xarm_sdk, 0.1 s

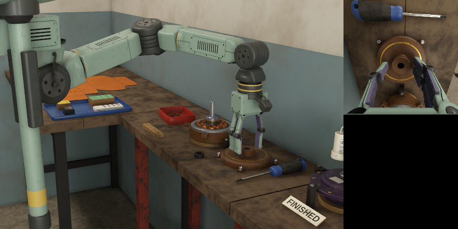R 598 -402 849, 0 0 -100, -93 36 0, 62. Base. Camera -400 -1068 1282, 69 66 -28, 69 -72 0
arm.set_servo_cartesian([597.9, -402.1, 848.6, -179.8, 0.0, -111.1])
arm.set_gripper_position(440)
base.move(0.0, 0.0, 0.0)

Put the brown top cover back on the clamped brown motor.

arm.set_servo_cartesian([597.7, -401.6, 843.2, -179.8, 0.0, -111.1])
